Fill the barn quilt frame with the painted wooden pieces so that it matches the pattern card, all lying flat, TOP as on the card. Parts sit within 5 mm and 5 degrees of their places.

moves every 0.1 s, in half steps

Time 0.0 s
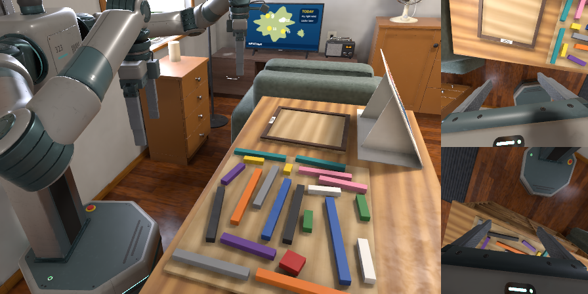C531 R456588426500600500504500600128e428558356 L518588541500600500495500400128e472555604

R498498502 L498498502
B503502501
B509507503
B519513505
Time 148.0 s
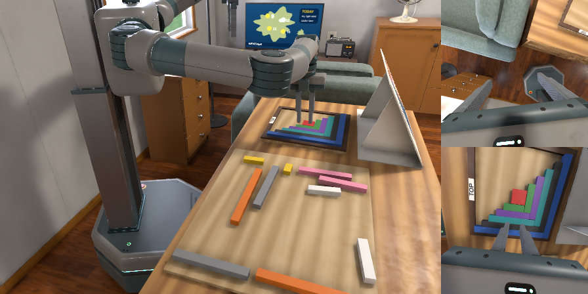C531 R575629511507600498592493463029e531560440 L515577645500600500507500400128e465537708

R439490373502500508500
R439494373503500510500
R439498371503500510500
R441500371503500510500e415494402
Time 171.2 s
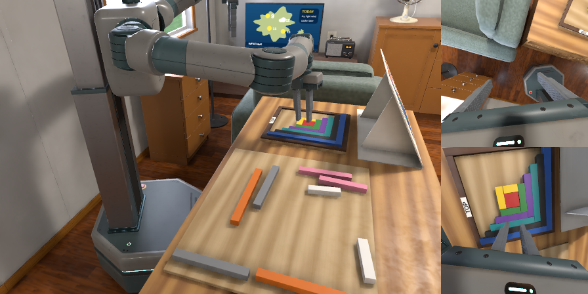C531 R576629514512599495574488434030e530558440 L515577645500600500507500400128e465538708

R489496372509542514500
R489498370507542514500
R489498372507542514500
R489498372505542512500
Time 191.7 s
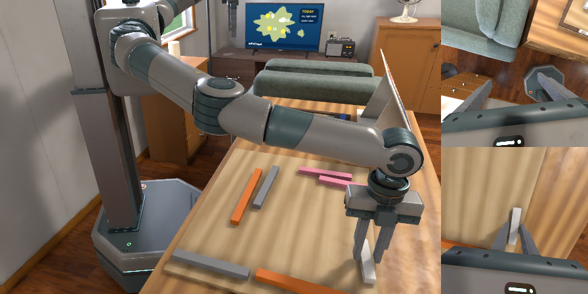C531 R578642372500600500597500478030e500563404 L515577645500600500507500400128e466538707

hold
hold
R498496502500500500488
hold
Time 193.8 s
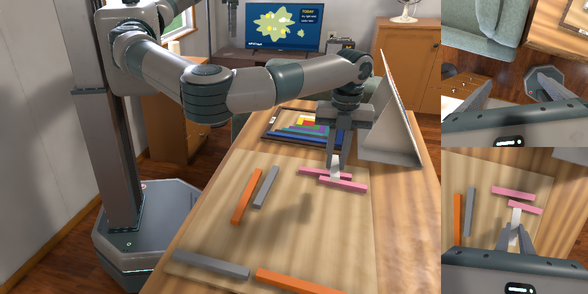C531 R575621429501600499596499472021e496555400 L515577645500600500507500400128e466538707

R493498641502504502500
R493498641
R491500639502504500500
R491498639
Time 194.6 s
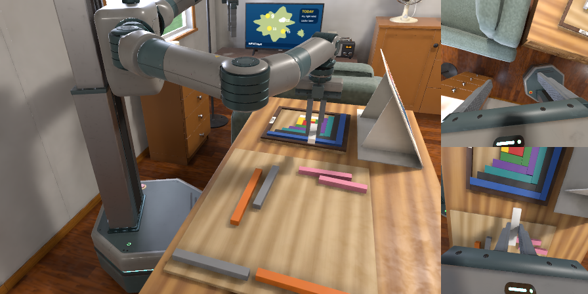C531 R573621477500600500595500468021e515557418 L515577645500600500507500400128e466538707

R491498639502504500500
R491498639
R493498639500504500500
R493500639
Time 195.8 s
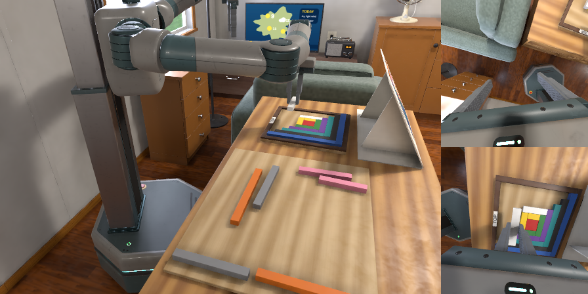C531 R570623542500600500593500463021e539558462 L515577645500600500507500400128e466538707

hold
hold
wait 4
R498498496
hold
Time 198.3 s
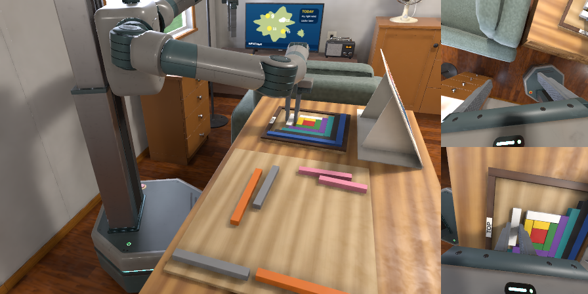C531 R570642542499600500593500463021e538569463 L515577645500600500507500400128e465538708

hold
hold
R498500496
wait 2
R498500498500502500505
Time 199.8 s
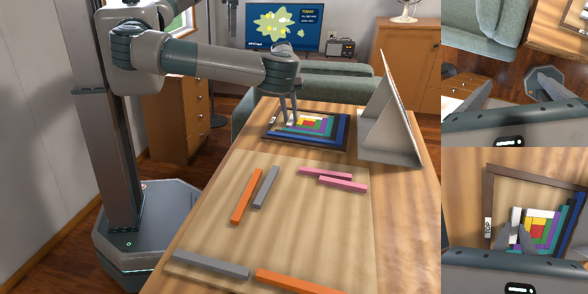C531 R570640541521597491590477463026e539566464 L515577645500600500507500400128e465538708

R521496489
R519498489500500498500
R512500491
hold
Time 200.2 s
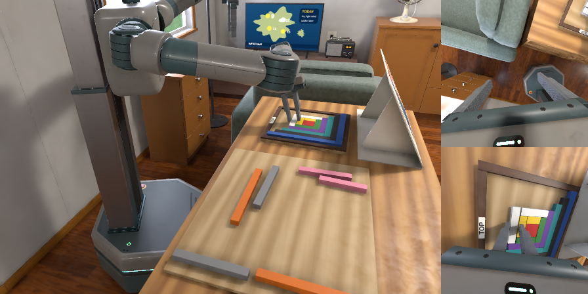C531 R573640540525596490589473463026e539566464 L515577645500600500507500400128e466538707

R498500498
R494500500
R490488503502502502500
R492466502504508506500
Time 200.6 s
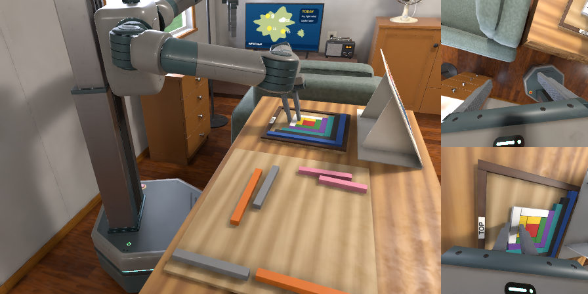C531 R573640540525596490589474463026e538566463 L515577645500600500507500400128e466538707

R497450482509518510500
R501444450511528511500
R506452418513538511504
R509462399515542511500
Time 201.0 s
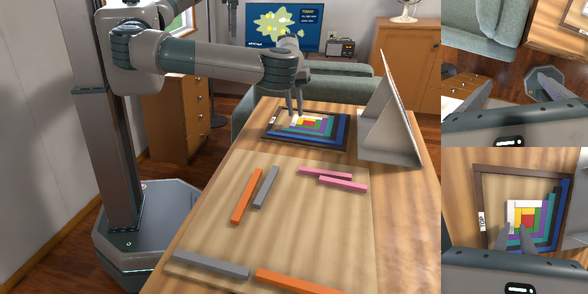C531 R573632533518598493584481449026e537562456 L515577645500600500507500400128e466538707

R510476391513544511500
R512484389511544511500
R510490391509546512500e464498426
R510494391509546512500e462496428
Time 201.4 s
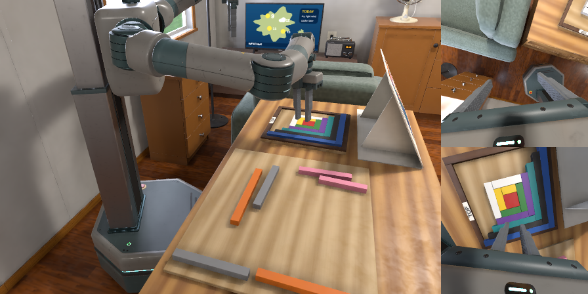C531 R575628515509600496568491427030e531562441 L515577645500600500507500400128e465538708

R510498389509546512500
R512498389509544512500
R512498389507544510500
R514498389502544506500
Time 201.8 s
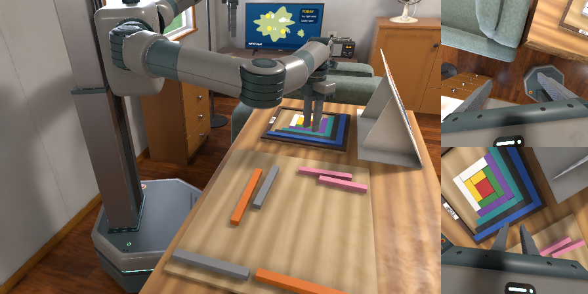C531 R578628496502600500546499411030e524562429 L515577645500600500507500400128e465538708

R514500389500544504500
R514498389500544502500
R514498389500546500500
R516498387498546498500
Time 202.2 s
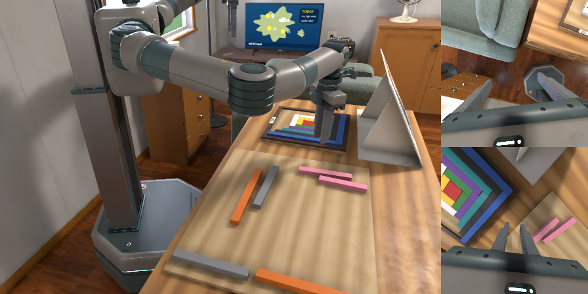C531 R580628479500600501524501403030e517562420 L515577645500600500507500400128e465538708

R516500387498544498500
R516500387498544500500
R514502391500544500500e472494471
R515504395500546500500
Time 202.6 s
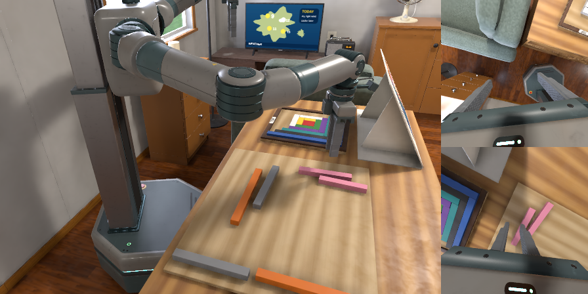C531 R584629457500600500494500400030e511561413 L515577645500600500507500400128e465538708

R513504403500546498500
R510506417498544498500
R507506436498540500500
R506504454498530500500
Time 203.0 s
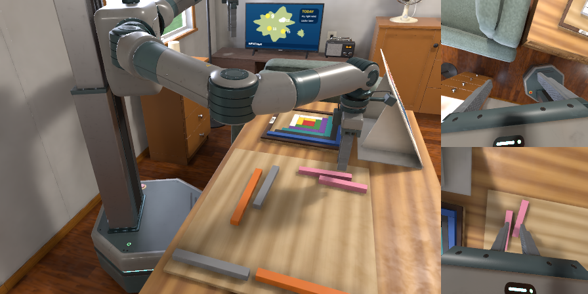C531 R586630442500600500467500405030e507561410 L515577645500600500507500400128e465538708

R503502472500520500500
hold
hold
hold
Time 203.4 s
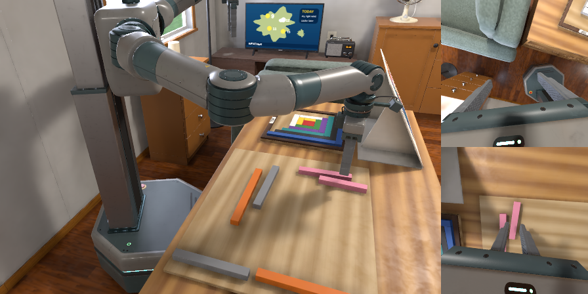C531 R587630438500600501459500409030e506561409 L515577645500600500507500400128e466538708

hold
hold
hold
R498496502
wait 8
R518508491
R535518482498500500500
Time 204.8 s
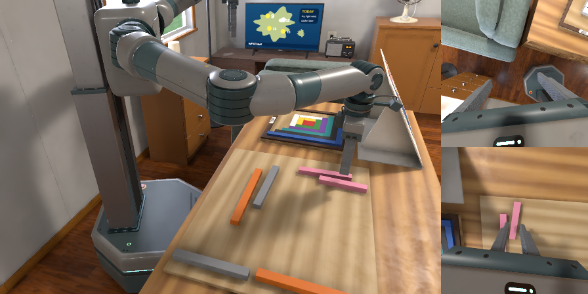C531 R588630438500600500459500409030e507561410 L515577645500600500507500400128e466538707

R537530482
R523536487
R510542493
R500542496
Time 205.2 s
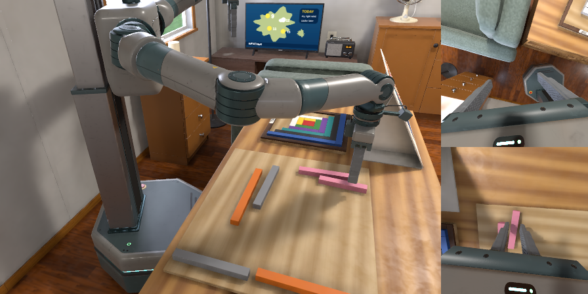C531 R593637436499600500459499409030e511564414 L515577645500600500507500400128e466538707

R498536500
R498528500
hold
R498506500
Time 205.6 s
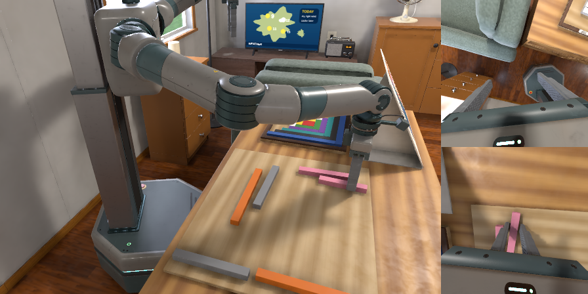C531 R593642436500600500459499409030e511566414 L515577645500600500507500400128e465538708

hold
R498498500500500498488
hold
hold
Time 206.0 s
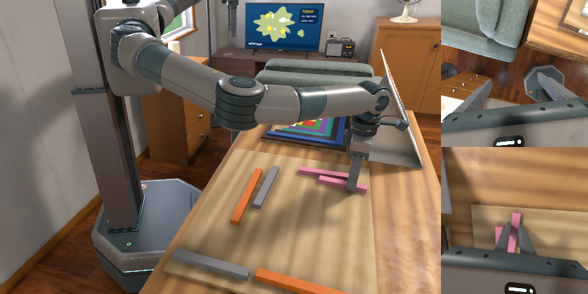C531 R593643436500600500459500409021e510567414 L515577645500600500507500400128e465538708

hold
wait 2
R500462500
R498426504
R495400524
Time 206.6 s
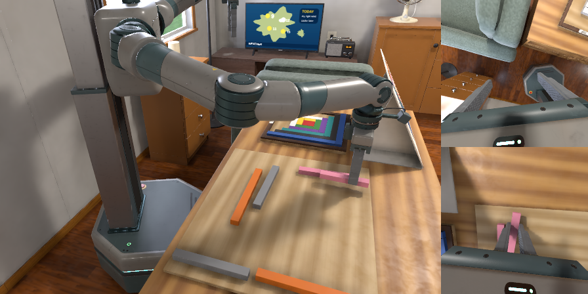C531 R593635436501600499459500409021e510564413 L515577645500600500507500400128e466538708

R489404551500498502500
R486422583
R487444605e527474527
R486466619
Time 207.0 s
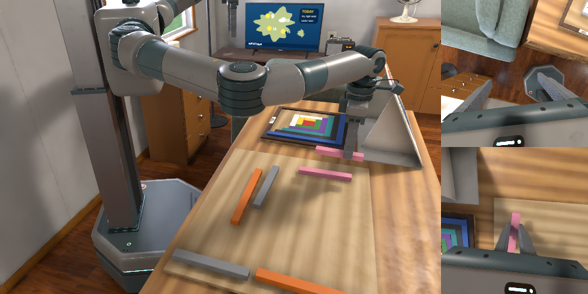C531 R591624448500600499460499408021e512559415 L515577645500600500507500400128e466538708

R487478627
R489488631
R491492633502498500500
R495496632
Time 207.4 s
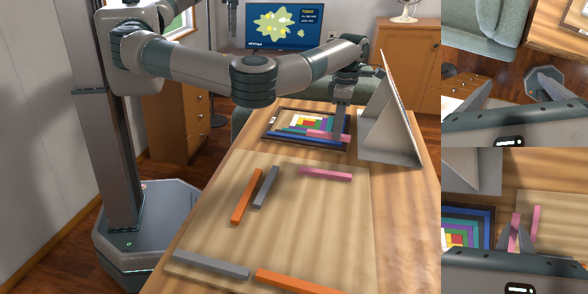C531 R589621470500600499460499408021e519558422 L515577645500600500507500400128e466538707

R497498632
R499498632
R503498632
R505498632
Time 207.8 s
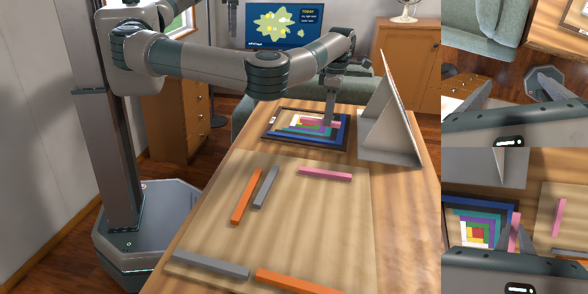C531 R589621493500600499461499408021e527559435 L515577645500600500507500400128e466538707

R509498630502498500500
R511498630
R515498629
R517500629
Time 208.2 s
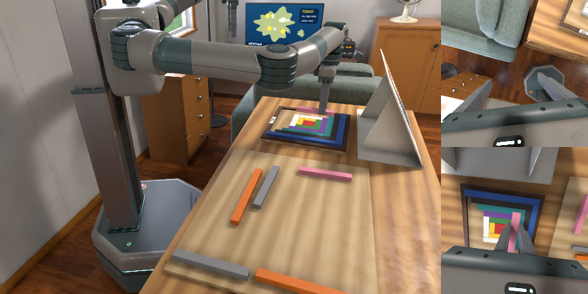C531 R592621519499600500461500408021e536559452 L515577645500600500507500400128e466538708

R519500627
R520502623500498498500
R522504617
R521506603
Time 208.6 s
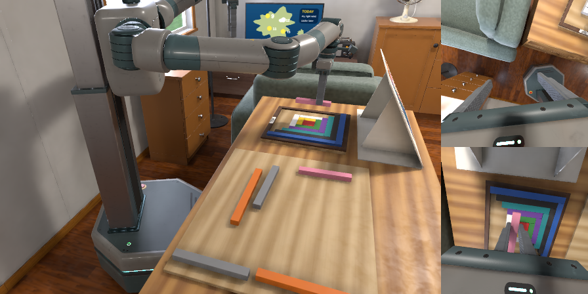C531 R595622540499600500462499407021e541559472 L515577645500600500507500400128e466538708

R518506585
R513504561
R508502540
R503500520
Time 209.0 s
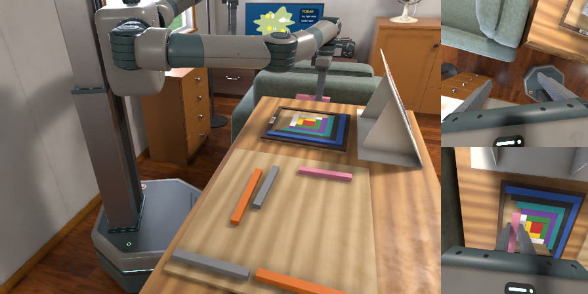C531 R598623551500600500462500407021e542559486 L515577645500600500507500400128e466538707

R500500508
hold
hold
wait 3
R498496496
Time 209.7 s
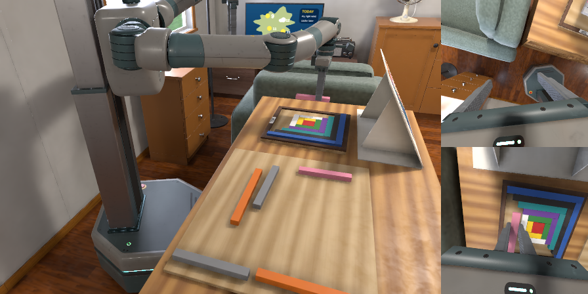C531 R598623552500600500462500407021e542559487 L515577645500600500507500400128e466538707

R498498494
hold
R498498496
hold
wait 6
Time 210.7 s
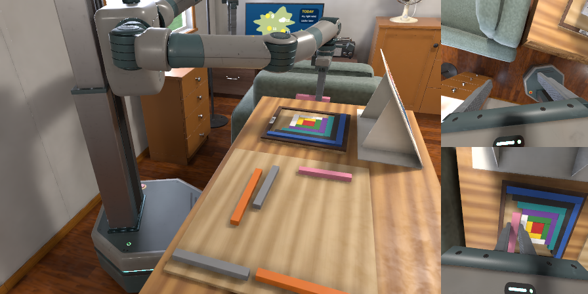C531 R598623552500600500462500407021e542559487 L515577645500600500507500400128e466538707

R502534498
R504570498
R502592498
R502582498
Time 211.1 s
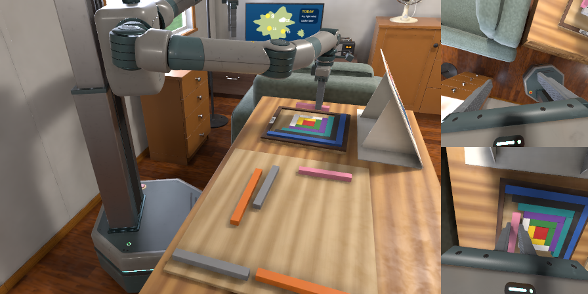C531 R599632551500600500462500407021e542564488 L515577645500600500507500400128e466538707

R500560498502498500500
R500538496
R502520496
R504510496
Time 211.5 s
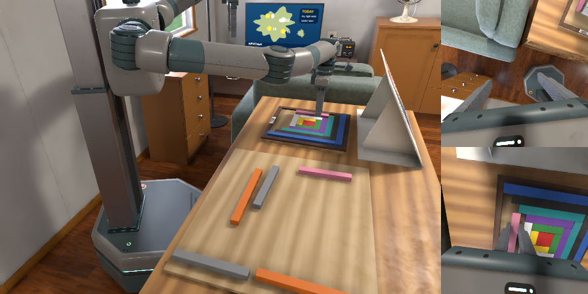C531 R599641551500600500463500407021e541569488 L515577645500600500507500400128e466538707

hold
R504500496
hold
hold
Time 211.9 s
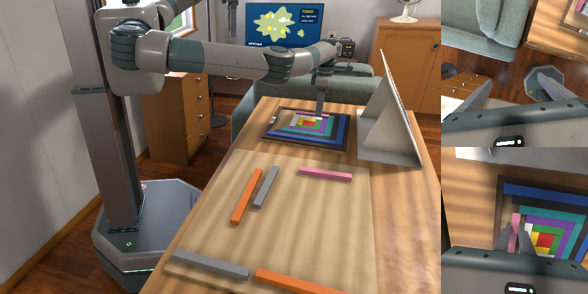C531 R599642551499600501463500407021e541569489 L515577645500600500507500400128e466538707

hold
R502498496498500498515
R502498496498500498505
hold
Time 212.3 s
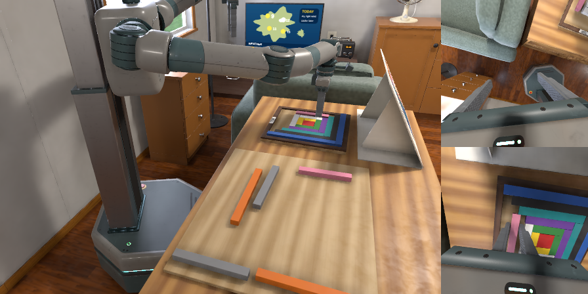C531 R600642551500600500463500407026e541569489 L515577645500600500507500400128e466538707

hold
R496494498492500502500
R492490500478502507500
R488488505465502512500
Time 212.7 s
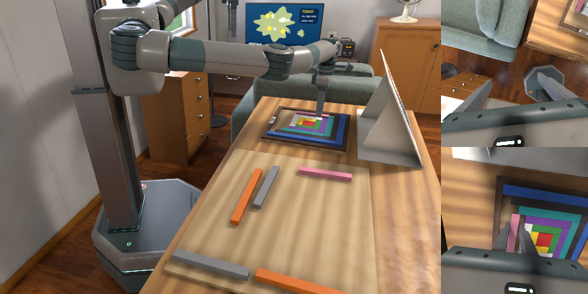C531 R600641551497600493463492408026e541568493 L515577645500600500507500400128e466538707

R486488505459502514500
R482488497467500514500
R479492485480500507500
R481496475
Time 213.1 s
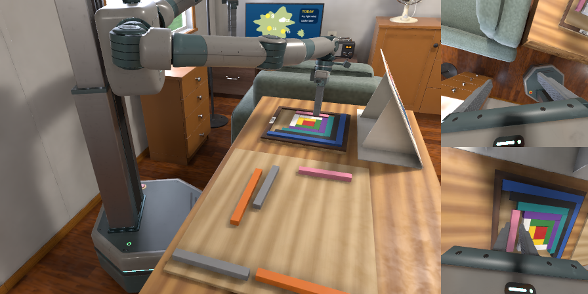C531 R597640551490596475463473411026e539566511 L515577645500600500507500400128e466538707

R485498477
R489498483
hold
R496498498
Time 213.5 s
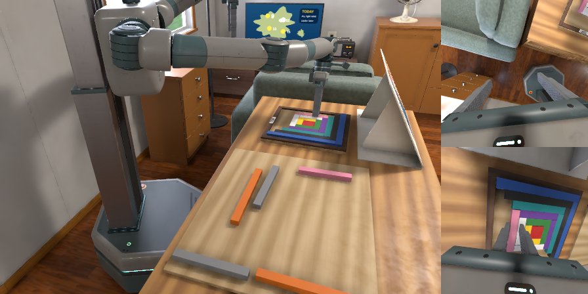C531 R596640548491596475464473411026e540566506 L515577645500600500507500400128e466538707

R500498504
R500486506502500500500
R500466504506500498500
R495450480510500495500
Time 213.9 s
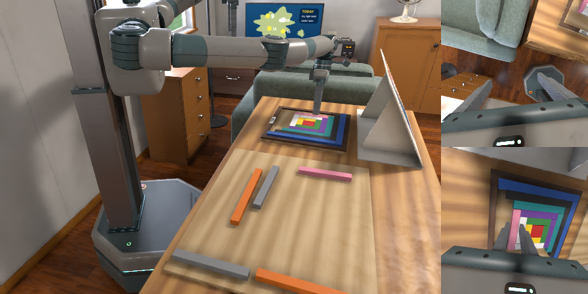C531 R596638549491597476463474411026e540565507 L515577645500600500507500400128e466538707

R489444440514498495500
R481452403516498495507
R476464381516498495500
R473474373516498495500
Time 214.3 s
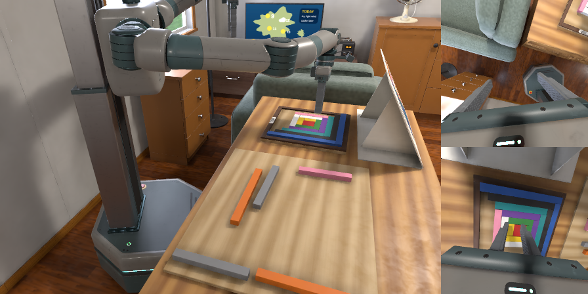C531 R594630536495599484464483408033e542561482 L515577645500600500507500400128e466538707

R473484371514498495500
R473490369514498497500
R473496369514498497500
R473498369514498497500
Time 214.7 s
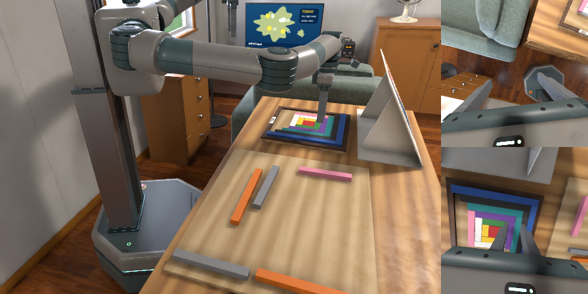C531 R590628514498600492465492407033e536561454 L515577645500600500507500400128e465538708

R473498369514500495500
R473498367512498495500
R473498367e436498393
R473498367e437492405
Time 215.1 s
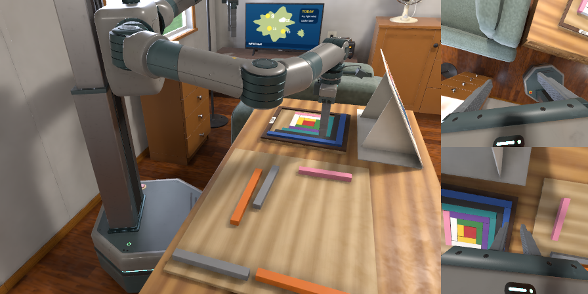C531 R586628488501600499466500406033e525562431 L515577645500600500507500400128e465538708

R471500367500498502500
R471502369
R473504373
R476506383500498500500
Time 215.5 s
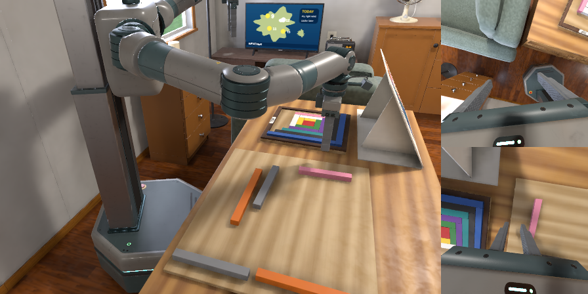C531 R581629466501600500466500406033e514561416 L515577645500600500507500400128e466538707

R479506399
R482506421
R487504445
R492502466
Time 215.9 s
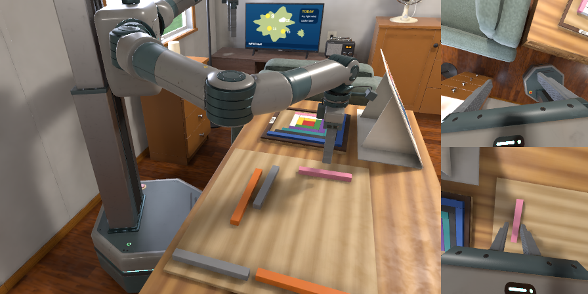C531 R579630453501600500467500406033e506562409 L515577645500600500507500400128e466538707

hold
hold
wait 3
R498498502
R498498504500498500500
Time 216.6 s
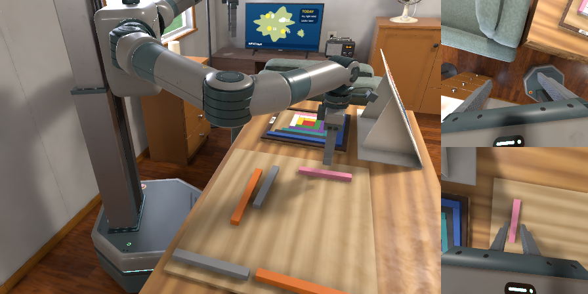C531 R579630451501600500467500406033e505562408 L515577645500600500507500400128e466538707

hold
hold
hold
R498524500
R498548500500498502500
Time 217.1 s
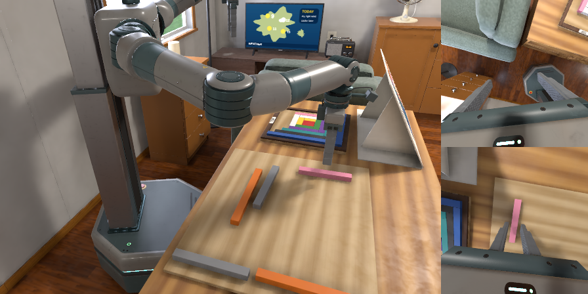C531 R579631452501600500468500405033e505562408 L515577645500600500507500400128e466538707

R496558500
R498550500
R498534498
R498526500
